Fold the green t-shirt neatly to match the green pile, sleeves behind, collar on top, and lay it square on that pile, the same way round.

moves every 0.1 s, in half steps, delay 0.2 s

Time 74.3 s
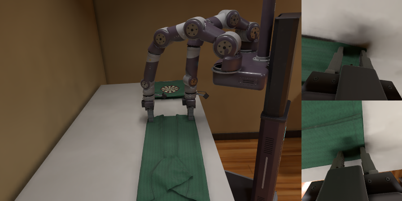C524 R546669547500600500505500600040e563543554 L488668550500600500506500600042e514547537

R504502497500500500497 L504504497498500500497
R503502495500500500504 L503504495498500500493
R503502495500500500506 L503504495
R503502495498500500504 L503504495500500500495
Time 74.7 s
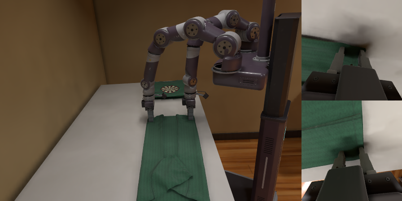C524 R546669547500600500506500600037e563543553 L488668550500600500506500600037e514547537

R503502495 L503504493
R501502496500500500505 L505504493500500500495
R501502494 L505504493
R503502493500500500505 L505504493498500500495
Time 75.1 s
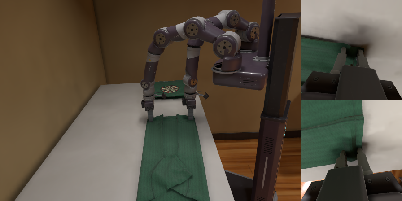C524 R546669546500600500505500600028e563543553 L488668549500600500506500600029e514547536

R503502493 L505504493
R503502495500500500505 L505504493498500500495
R503502495 L505504493
R503504495498500500505 L503504493500500498495
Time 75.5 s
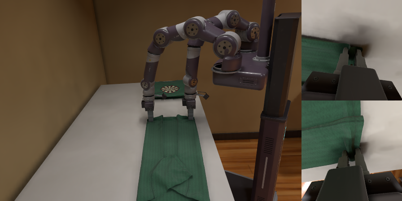C524 R546669545500600500506500600019e563543552 L488668548500600500506500600020e514547536

R503504493 L503504493
R501502494500500500504 L503504493500500500496
R501504494 L505504493
R501504496500500500490 L505504493498500500495
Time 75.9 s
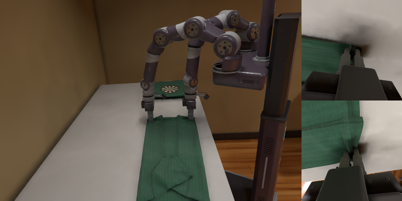C524 R546669544500600500506500600011e563543551 L488668547500600500506500600013e513547535

R503502495 L503504493498500500495
hold
hold
hold
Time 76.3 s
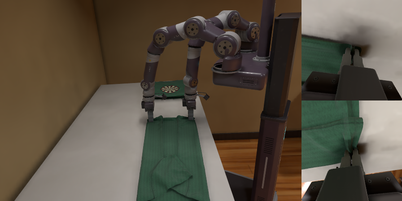C524 R546669543500600501506499600008e564543551 L488668546500600500506500600009e513547534

hold
R502492500 L504492499
R502482502 L504482501
R503470504 L503470504
R504462507 L503462506
R505462507 L504460507
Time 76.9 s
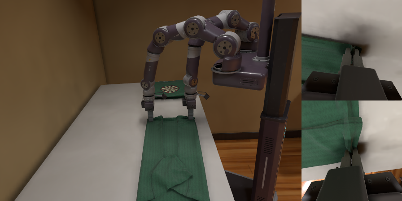C524 R546667543500600500505500600007e564542551 L488666546500600500506500600009e513545534

R505464507 L504462507
R503466506 L501466506
R501472504 L501472504
R503484504 L503484504
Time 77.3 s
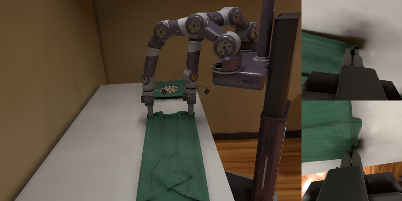C524 R546660544500600500505500600007e565534552 L488659547500600500506500600008e515538534

hold
hold
hold
hold
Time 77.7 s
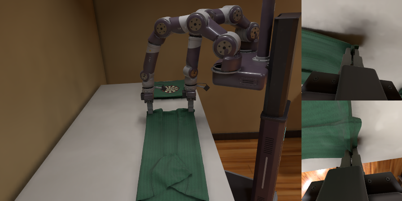C524 R546656545500600500506500600007e566531553 L488655547500600500506500600008e516535534

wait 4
R502486502 L502484502
R502472502 L502470502
R503462504 L503460504
R505458505 L503456506
R503452506 L503452506
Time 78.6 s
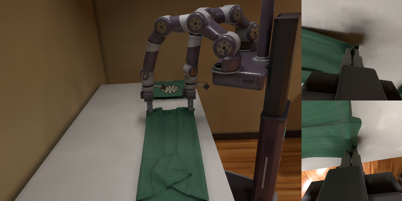C524 R546653545500600500505500600007e567529553 L488652548500600500506500600008e517533534

R503450506 L503448504
R503446506 L501444506
R503442506 L503442506
R505440505 L503440506
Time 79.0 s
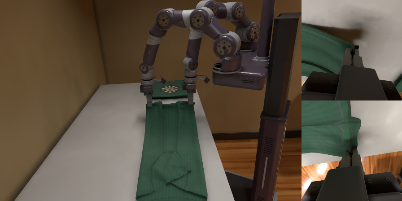C524 R546644546499600500505500600007e570520555 L488643548500600500506500600008e519525533

R505440505 L503438506
R503440506 L503438506
R503438506 L503436506
R505440507 L503438506
